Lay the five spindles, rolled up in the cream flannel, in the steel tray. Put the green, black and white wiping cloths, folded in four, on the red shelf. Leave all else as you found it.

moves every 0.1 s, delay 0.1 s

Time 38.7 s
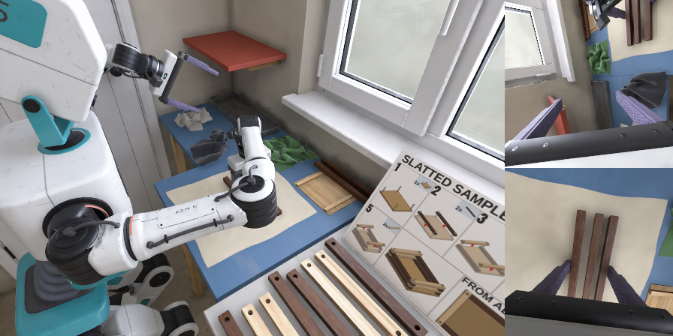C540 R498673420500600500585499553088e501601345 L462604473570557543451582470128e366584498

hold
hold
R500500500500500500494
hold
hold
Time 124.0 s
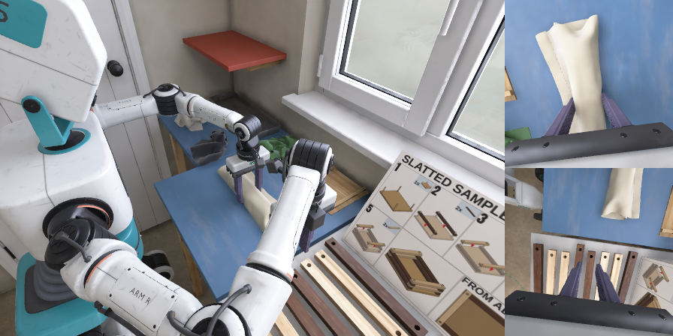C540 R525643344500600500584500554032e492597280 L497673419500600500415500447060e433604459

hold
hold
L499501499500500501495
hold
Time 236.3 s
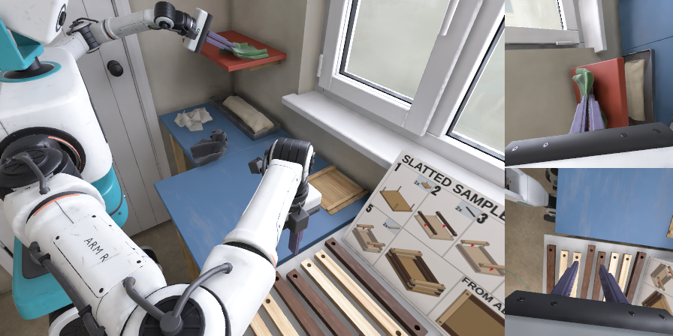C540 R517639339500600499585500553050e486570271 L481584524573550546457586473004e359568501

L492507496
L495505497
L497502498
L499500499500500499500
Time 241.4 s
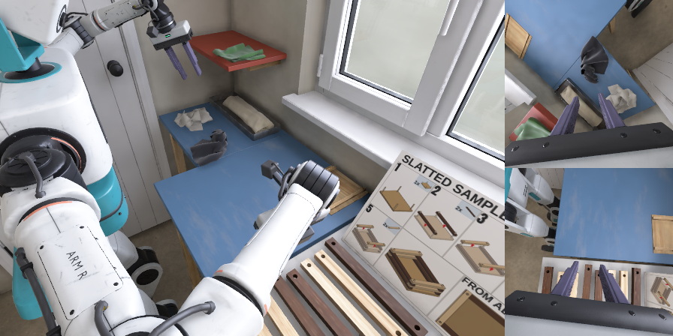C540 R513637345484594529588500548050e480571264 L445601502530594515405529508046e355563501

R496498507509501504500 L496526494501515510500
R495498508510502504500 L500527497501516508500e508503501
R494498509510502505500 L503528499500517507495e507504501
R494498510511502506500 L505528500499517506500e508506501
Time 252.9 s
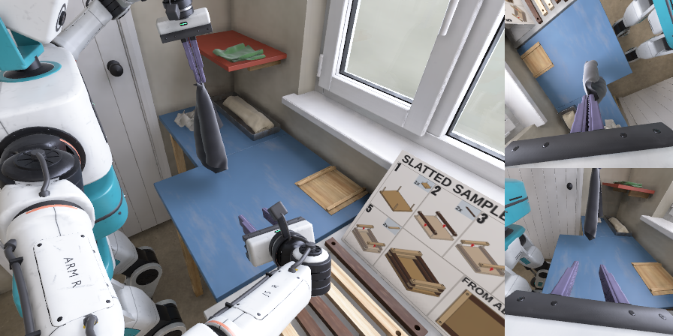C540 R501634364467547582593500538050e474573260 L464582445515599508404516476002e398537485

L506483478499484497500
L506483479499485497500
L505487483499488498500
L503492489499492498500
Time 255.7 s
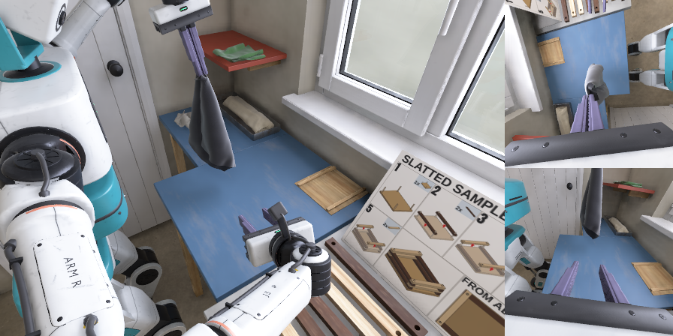C540 R501634364467547582593500538050e475573260 L467573432518598510417521448002e404528475

hold
hold
hold
hold
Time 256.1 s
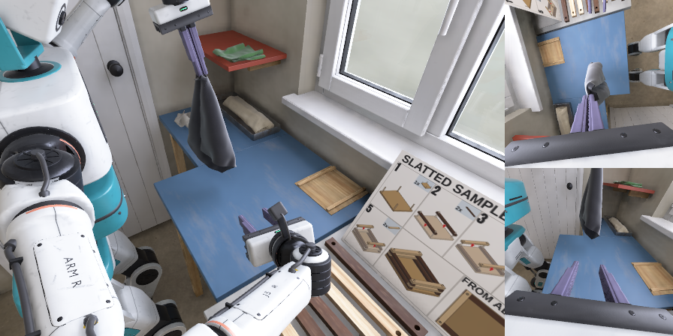C540 R501634364467547582593500538050e475573260 L467573432518598510417521448002e404528475

hold
hold
hold
hold
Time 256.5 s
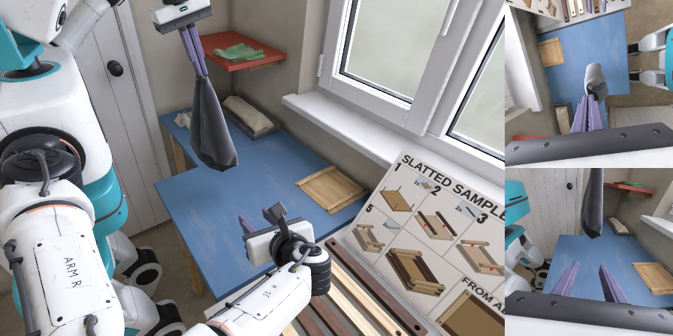C540 R501634364467547582593500538050e475573260 L467573432518598510417521448002e404528475

hold
hold
hold
hold
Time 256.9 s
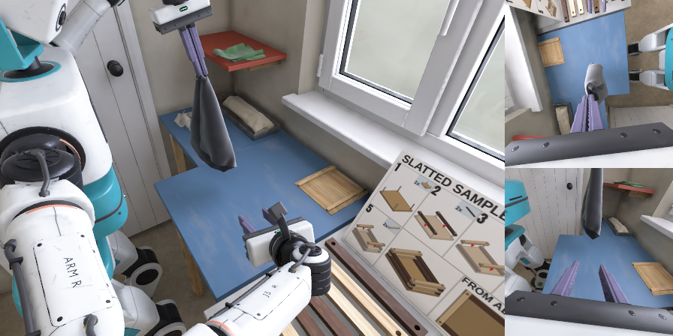C540 R501634364467547582593500538050e475573260 L467573432518598510417521448002e404528475

hold
hold
hold
hold
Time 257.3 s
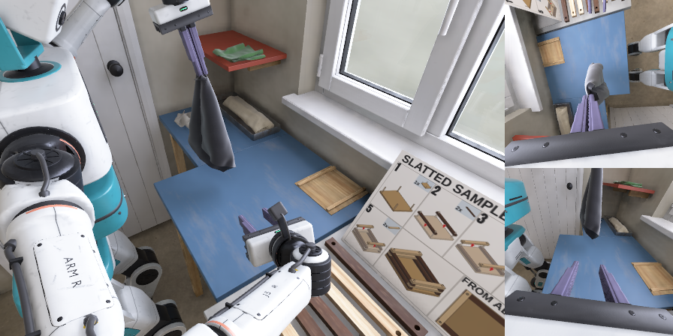C540 R501634364467547582593500538050e475573260 L467573432518598510417521448002e404528475

hold
hold
hold
hold
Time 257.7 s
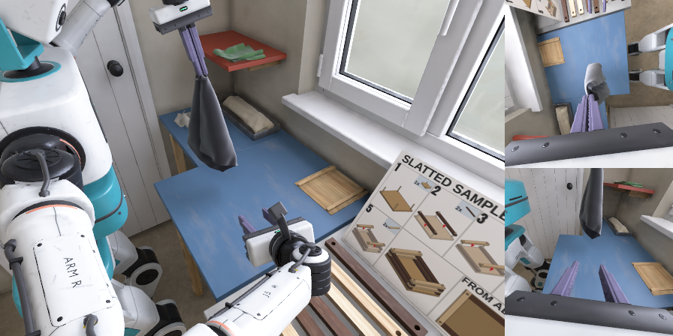C540 R501634364467547582593500538050e475573260 L467573432518598510417521448002e404528475

hold
hold
hold
hold
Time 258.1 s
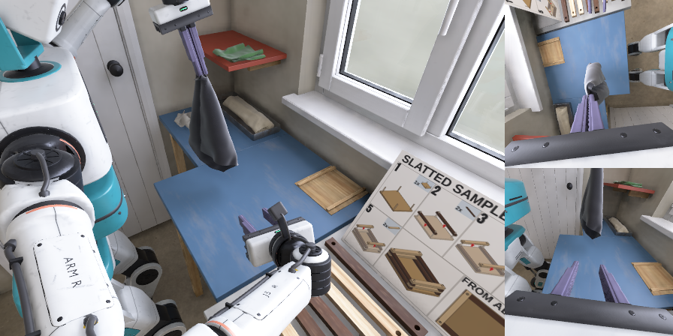C540 R501634364467547582593500538050e475573260 L467573432518598510417521448002e404528475

hold
hold
hold
hold
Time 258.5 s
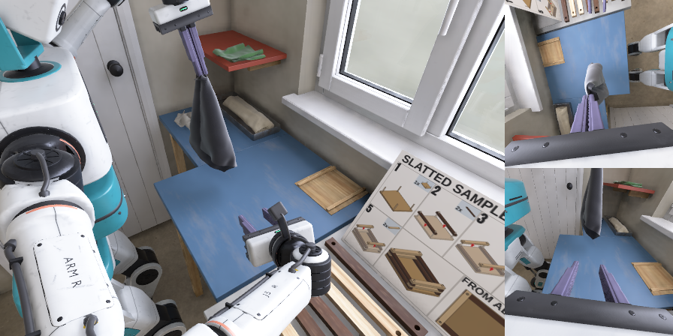C540 R501634364467547582593500538050e475573260 L467573432518598510417521448002e404528475

hold
hold
hold
hold
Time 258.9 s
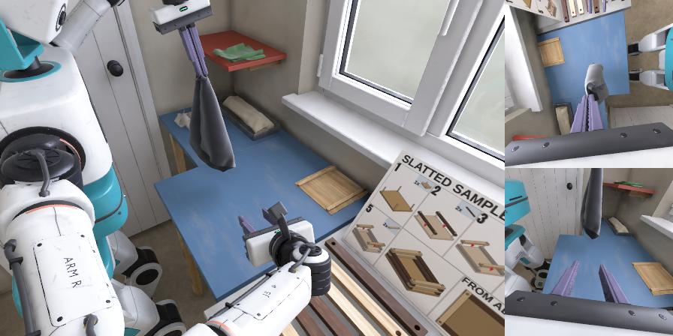C540 R501634364467547582593500538050e475573260 L467573432518598510417521448002e404528475

hold
hold
hold
hold
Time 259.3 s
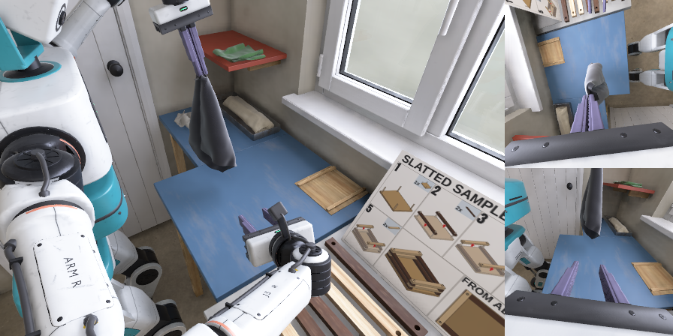C540 R501634364467547582593500538050e475573260 L467573432518598510417521448002e404528475

hold
hold
hold
L500500500500496500500
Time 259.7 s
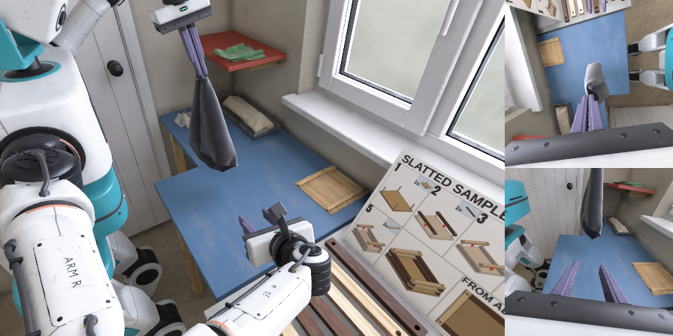C540 R501634364467547582593500538050e475573260 L467573432518598510417521448002e404528475

L500500500499491500500
L501500500498488499500
L501500501497486498500
L500500501497485498500
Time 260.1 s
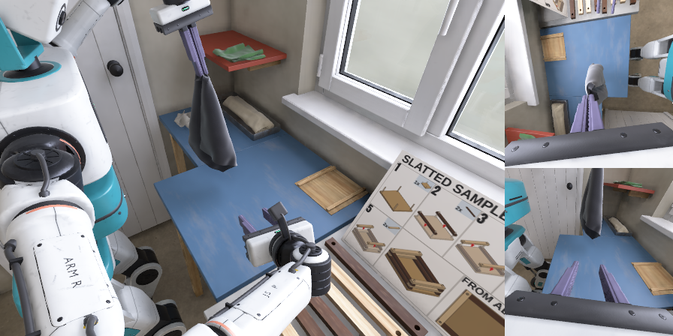C540 R501634364467547582593500538050e475573260 L468573432517598511425520437002e404527475

L499500501498485498500
L500500500498485498500
L500499500497485498500
L500500501497486499500
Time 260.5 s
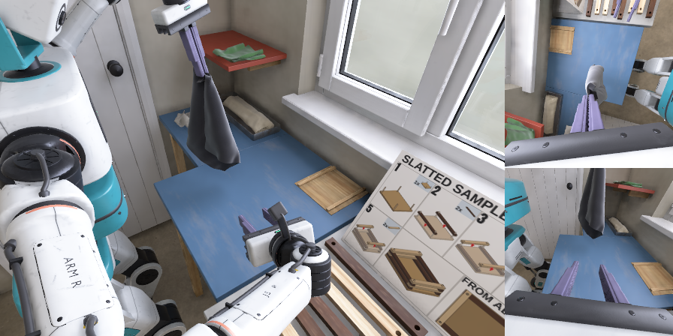C540 R501634364467547582593500538050e475573260 L467573432518598511440520422002e403526474

L500500501497485499500
L501500500497485498500e496494498
L501500500498485498500
L500500501498485498500
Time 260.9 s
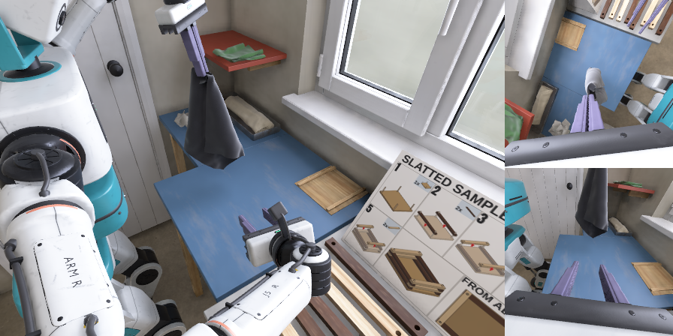C540 R501634364467547582593500538050e475573260 L468573432517598511459517410002e402525474

L500500501497485498500
L500500501497485498500
L500500501498485499500
L500499501498485499500
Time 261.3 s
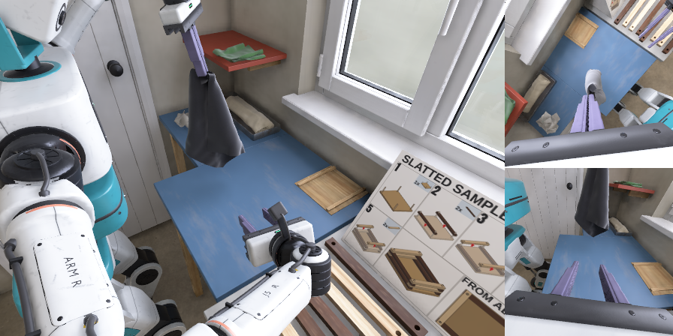C540 R501634364467547582593500538050e475573260 L468573433518598511481514403002e401523474

L500499500497486498500
L500500500497486498500
L500501501498485498500
L500500501498485498500
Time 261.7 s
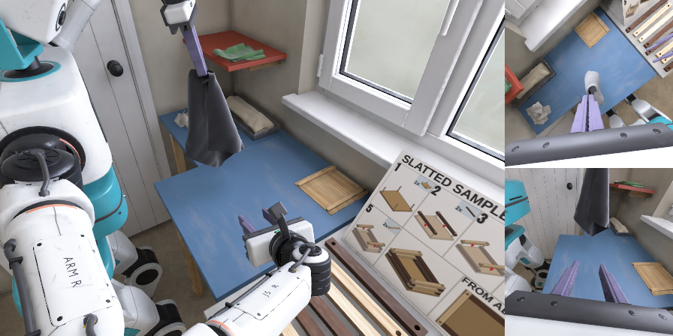C540 R501634364467547582593500538050e475573260 L468573433518598511504511401002e400522473

L500500500497485499500
L500500500497485499500
L501500501497485498500
L500499501498485498500
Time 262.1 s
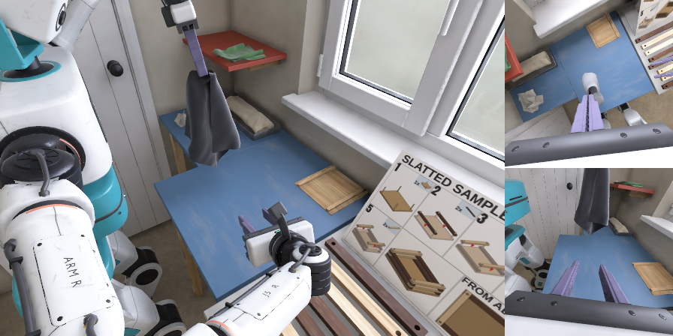C540 R501634364467547582593500538050e475573260 L468573433517598511526506404002e399521472

L500500501498485498500
L500500501497485498500
L500500501497485498500
L500500501497485498500
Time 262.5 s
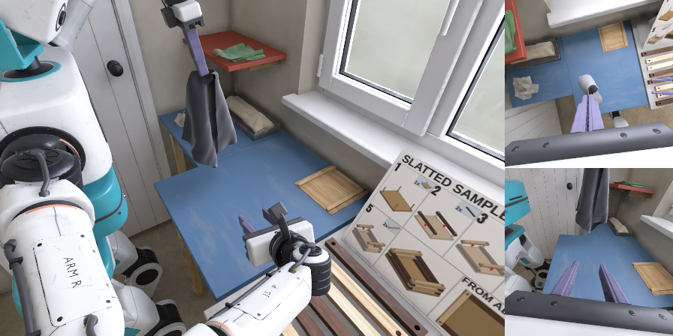C540 R501634364467547582593500538050e475573260 L468573434517598511550501414002e398520472

L500500500497485499500e497495496
L500500501498485499500
R500500500 L500499501498485498500
L500500500497486498500
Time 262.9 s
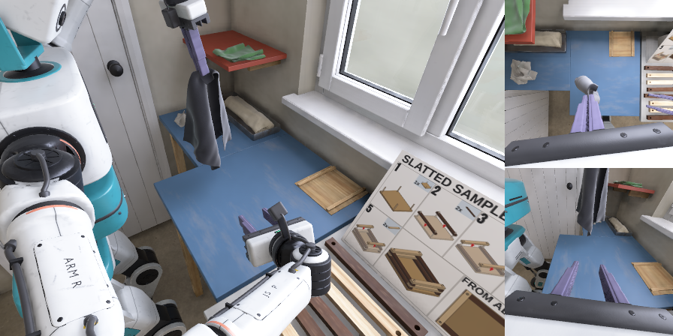C540 R501634364467547582593500538050e475573260 L468573434517598512569497427002e397518471

L500500501497486498500
L501500501497485498500
L500500501498485498500
L500500501498485499500
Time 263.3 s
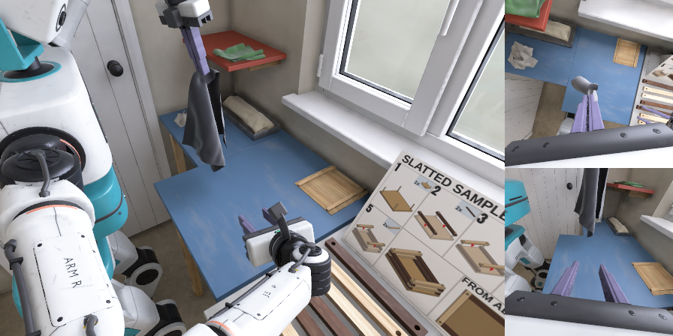C540 R501634364467547582593500538050e475573260 L468573434518598511583491445002e396517471

L500500500497485499500
L501500500497485498500
L500500501498485498500
L500499501498485498500
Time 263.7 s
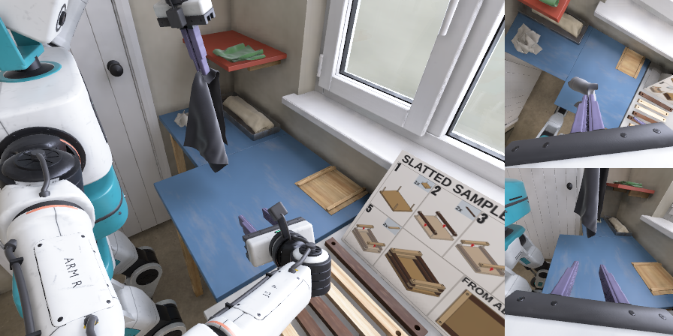C540 R501634364467547582593500538050e475573260 L468573435517598511593487465002e395516470

L500499501497486498500
L500500501498489499500
L500501501499493500500
L500500500499496500500
